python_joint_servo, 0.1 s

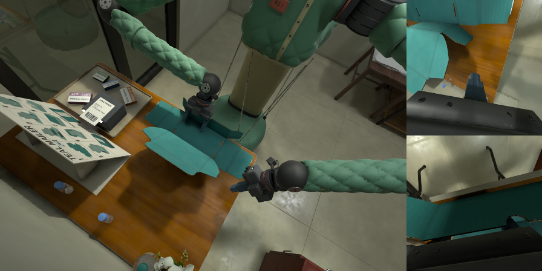R joints 58 48 -93 133 31 -86 91, 547 -123 768, 42 -1 -91, 2 100 0, 80. L joints 93 53 -116 116 74 -30 57, 733 154 866, 33 -52 -79, 28 85 -44, 0. Torso joints 674. Base. Camera 966 66 1565, -44 -14 -89, -51 85 12
right.servo_j([1.021, 0.830, -1.629, 2.328, 0.542, -1.496, 1.587])
right.gripper.move(0.080)
left.servo_j([1.631, 0.931, -2.032, 2.018, 1.284, -0.529, 0.994])
left.gripper.move(0.000)
torso.move(0.674)
base.move(0.000, 0.000, 0.000)

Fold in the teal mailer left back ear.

right.servo_j([1.012, 0.827, -1.634, 2.313, 0.538, -1.485, 1.588])
left.servo_j([1.491, 0.940, -1.991, 2.030, 0.967, -0.421, 1.325])
